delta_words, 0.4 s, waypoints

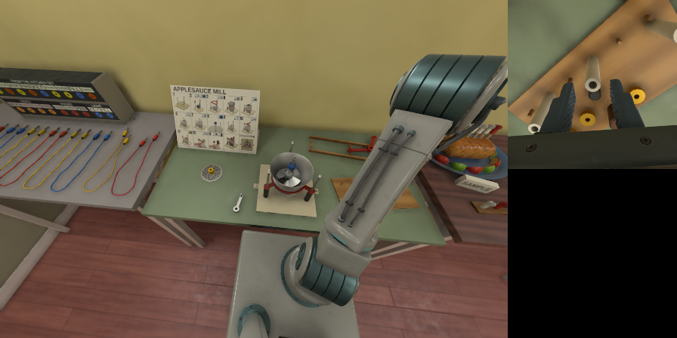R 533 537 391, -1 100 0, 85 0 -53, 36. Base. Camera 651, 0 81 59, 100 0 0

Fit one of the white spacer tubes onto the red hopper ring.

R down 37 near 1 tipaway 1 tipright 1 B500500500
